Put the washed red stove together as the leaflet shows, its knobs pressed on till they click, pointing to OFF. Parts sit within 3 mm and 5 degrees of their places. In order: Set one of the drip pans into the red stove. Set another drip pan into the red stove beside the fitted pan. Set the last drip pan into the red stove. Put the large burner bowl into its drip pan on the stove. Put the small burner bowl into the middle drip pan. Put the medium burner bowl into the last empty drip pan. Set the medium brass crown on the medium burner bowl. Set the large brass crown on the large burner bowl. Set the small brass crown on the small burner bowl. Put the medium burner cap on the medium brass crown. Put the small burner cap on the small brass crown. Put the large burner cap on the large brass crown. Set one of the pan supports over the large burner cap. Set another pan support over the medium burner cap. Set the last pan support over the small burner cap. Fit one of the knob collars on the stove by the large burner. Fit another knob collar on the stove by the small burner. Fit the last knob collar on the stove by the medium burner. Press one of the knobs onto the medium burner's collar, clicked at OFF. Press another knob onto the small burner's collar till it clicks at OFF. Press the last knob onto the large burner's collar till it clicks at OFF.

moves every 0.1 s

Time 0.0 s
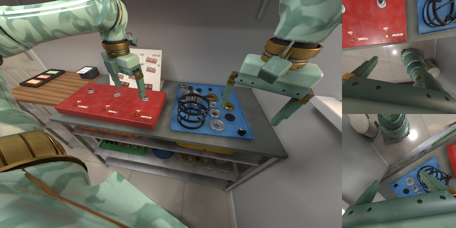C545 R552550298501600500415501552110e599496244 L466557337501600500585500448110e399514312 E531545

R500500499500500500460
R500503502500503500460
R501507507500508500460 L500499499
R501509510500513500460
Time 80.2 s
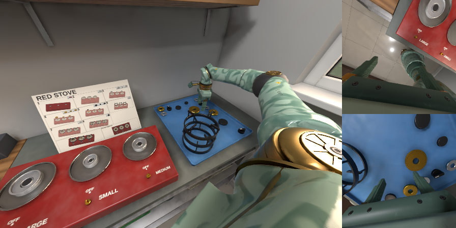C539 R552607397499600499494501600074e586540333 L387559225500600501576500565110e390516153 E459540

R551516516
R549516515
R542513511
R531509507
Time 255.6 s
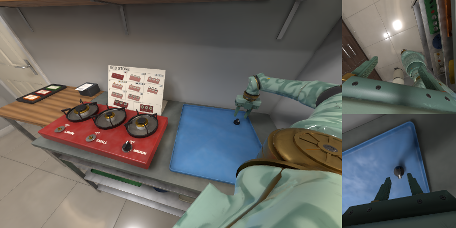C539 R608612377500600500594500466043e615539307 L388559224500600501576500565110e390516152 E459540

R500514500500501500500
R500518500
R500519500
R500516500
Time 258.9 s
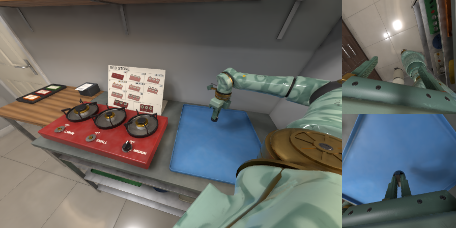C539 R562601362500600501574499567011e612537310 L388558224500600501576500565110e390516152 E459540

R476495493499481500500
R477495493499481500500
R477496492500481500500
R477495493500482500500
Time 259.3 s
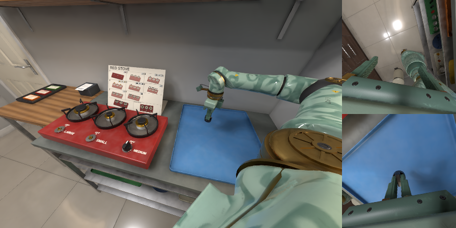C539 R552599359500600500552500585011e609538315 L388558224500600501576500565110e390516152 E459540

R477495493500482500500
R477495494500481500500
R477495494500481501500
R481496495500485501500
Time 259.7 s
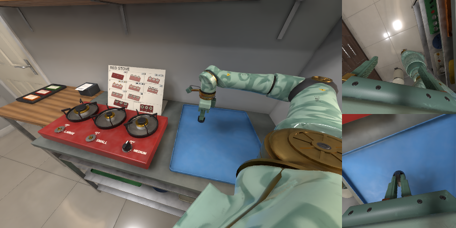C539 R542597357500600500527500596011e604539320 L388559224500600501576500565110e390516152 E459540

R491498497500493500500
hold
hold
R491498499500492500500
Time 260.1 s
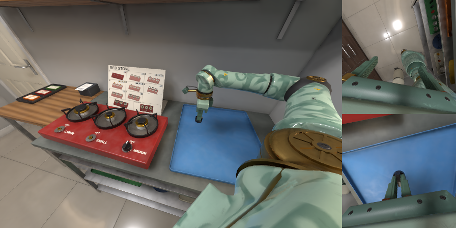C539 R540597356500600500520500598011e603539321 L388558224500600501576500565110e390516152 E459540

R481496497500484500500
R476495496500481500500
R476495495500481500500e485498513
R476495494500481500500
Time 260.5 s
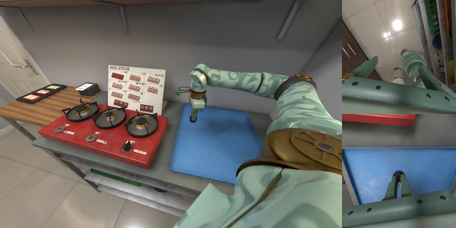C539 R532596355500600500499500600011e597540326 L388559224500600501576500565110e390516152 E459540

R476495493500481500500
R477496493499481500500
R477495493500481500500
R477495492500481501500
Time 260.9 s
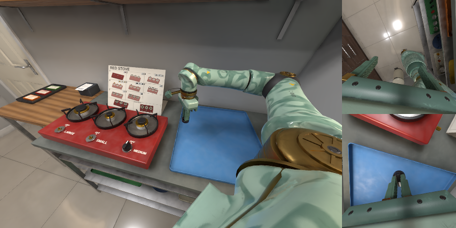C539 R521594352500600500467500595011e590539331 L388559224500600501576500565110e390516152 E459540

R477495490500481501500
R477495490500481500500
R478495490500481500500
R478495489500481500500
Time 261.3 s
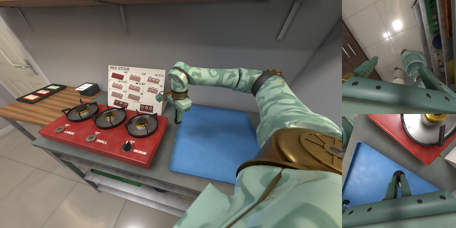C539 R511592348500600500442500581011e582539335 L388559224500600501576500565110e390516152 E459540

R479495488500481500500
R479495488500481500500
R479495488500481500500
R479495488500481500500
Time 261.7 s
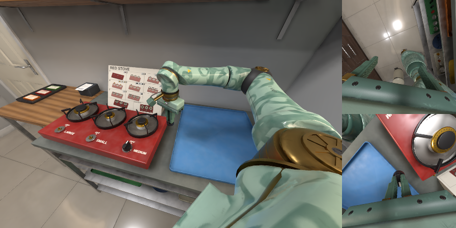C539 R501590343500600501421500562011e574538338 L388559224500600501576500565110e390516152 E459540

R479496488499481500500
R478496489499481501500
R478496489500482501500
R478497489500481500500
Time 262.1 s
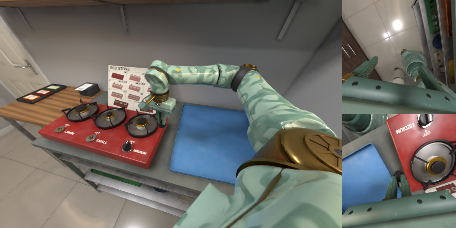C539 R493588339500600500409500540011e565536341 L388559224500600501576500565110e390516152 E459540

R478497489500481500500
R477497488500481500500
R474498487500481501500
R469498485500482501500
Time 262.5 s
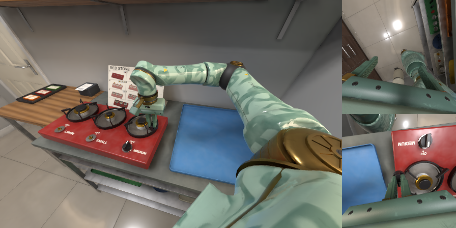C539 R483587334500600500401500513011e554535342 L388559224500600501576500565110e390516152 E459540

R466498483500485500500
R470498485500491500500
R478499489500496501500
R489499494
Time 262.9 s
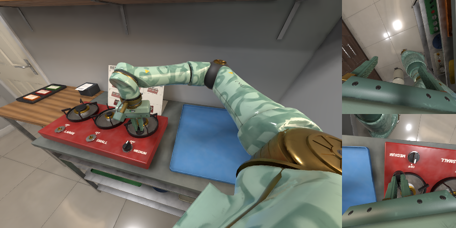C539 R470587328500600500400500494011e541534341 L388559224500600501576500565110e390516152 E459540

hold
R501500499500500500500
hold
hold
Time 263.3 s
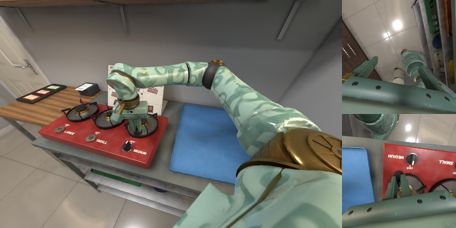C539 R469587327500600500400500494011e540534341 L388559224500600501576500565110e390516152 E459540

R500499500
B501501499
B503504497
B506509495
B509514492
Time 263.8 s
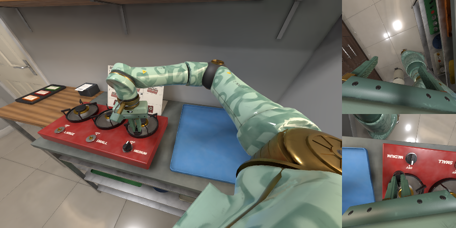C540 R468587327500600500400500494011e539534341 L388559224500600501576500565110e389516152 E459540

B512519489
B515524487
B518528484
B521531482
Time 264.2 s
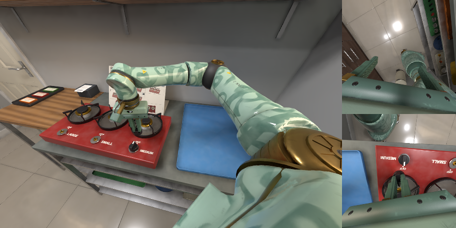C539 R468587327500600500400500494011e540534341 L388559224500600501576500565110e390516152 E459540

B524535480
B525537479
B527539477
B528541476
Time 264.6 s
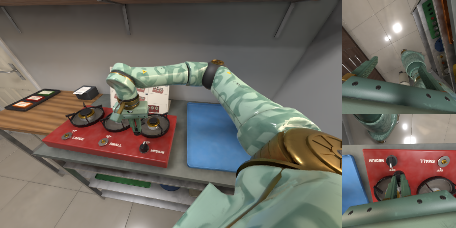C539 R468587327500600500400500494011e540534341 L388559224500600501576500565110e390516152 E459540

B529543475
B529544474
B530544474
B530544475
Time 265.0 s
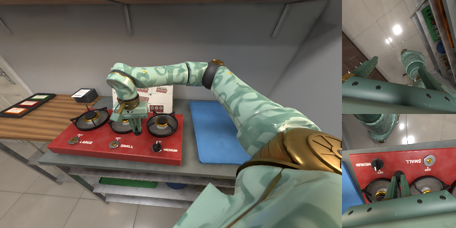C539 R468587327500600500400500494011e540534341 L388559224500600501576500565110e390516152 E459540

B529543475
B528541476
B527540477
B525538478
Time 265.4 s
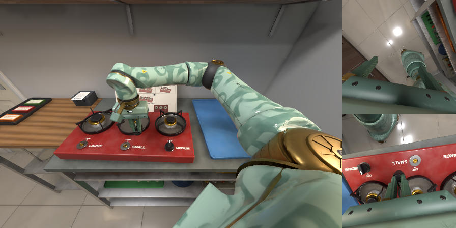C539 R468587327500600500400500494011e538534341 L388559224500600501576500565110e387516153 E459540

B523535480
B521531482
B519527484
B516523486
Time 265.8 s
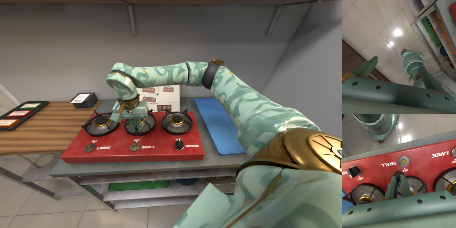C539 R469587327500600500400500494011e540534341 L388559224500600501576500565110e390516152 E459540

B513520489
B509515492
B506510495
hold
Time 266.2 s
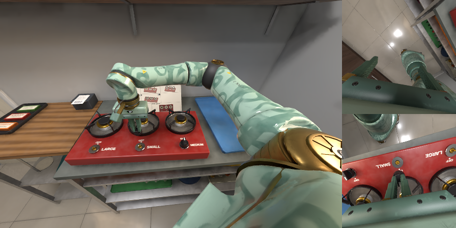C539 R469587327500600500400500494011e540534341 L388559224500600501576500565110e390516152 E459540

hold
hold
hold
hold
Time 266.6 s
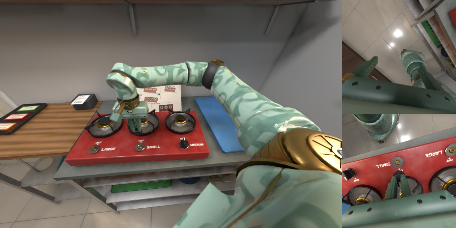C539 R468587327500600500400500494011e540534341 L388559224500600501576500565110e390516152 E459540

R500506495
R501512490
R501520486
R501524485
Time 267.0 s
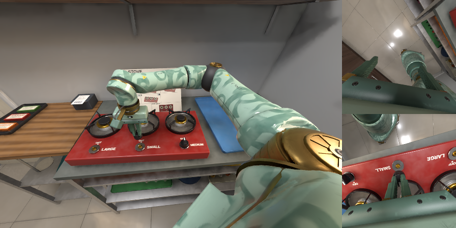C539 R468592324500600500400500494011e539537341 L388559224500600501576500565110e390516152 E459540

R501524489
R501519495
R501514499
R501511500
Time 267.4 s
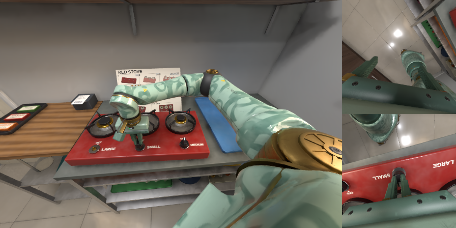C539 R469600321500600500400500494011e539542341 L388559224500600501576500565110e390516152 E459540

R500510500
R500510500
R500509500
R500512500
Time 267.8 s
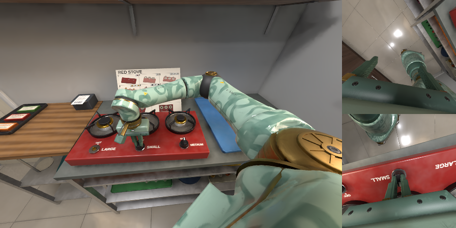C539 R468603321499600500400499494011e538543341 L388559224500600501576500565110e390517153 E459540

R501513500
R500512500
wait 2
R500508500
R500504500
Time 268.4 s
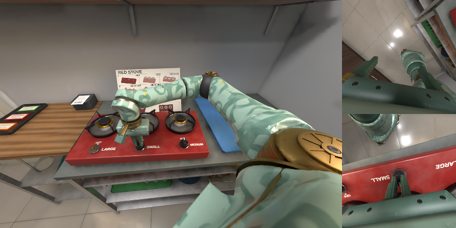C539 R468603321500600500400500494011e538543341 L388559224500600501576500565110e390517153 E459540

R500501500
R500498500
hold
R500497500
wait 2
R500499500
hold
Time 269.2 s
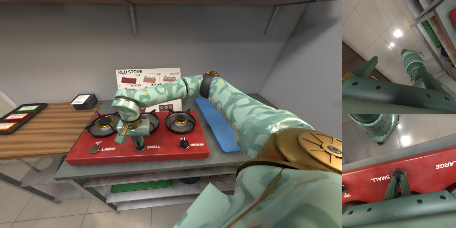C539 R469603321500600500400500494011e539543341 L388559224500600501576500565110e390516152 E459540

hold
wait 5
R500500500500500500512
hold
hold
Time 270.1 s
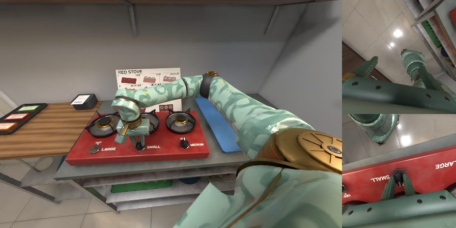C539 R469603321500600500400500494023e539543341 L388559224500600501576500565110e390516152 E459540

hold
R501497499
R501488499
R503480501
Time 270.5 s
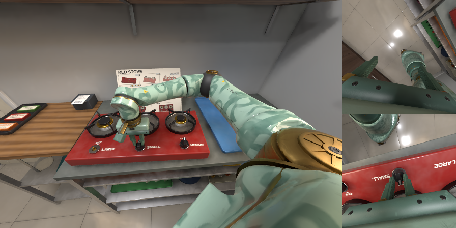C539 R469600321500600500400500494023e539542341 L388559224500600501576500565110e390516152 E459540

R512477506
R523480512500502500500
R536486520500505500500
R546492527500508500500
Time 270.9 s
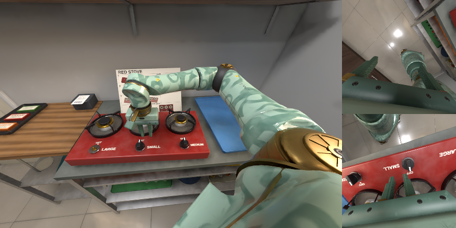C539 R480593327499600500400499499023e549537342 L388559224500600501576500565110e390516152 E459540

R549496532500512500500
R548497533500515499500
R548498533500516499500
R549499531500517499500
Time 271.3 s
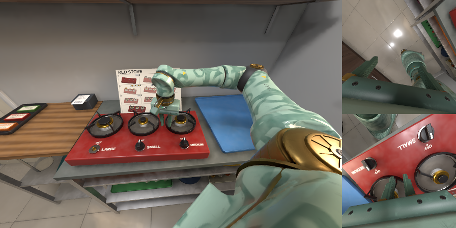C539 R501592341499600500402499520023e571536339 L388559224500600501576500565110e390516152 E459540

R551499529500518499500
R552500526500517500500
R554500523501517500500
R555500518501517499500
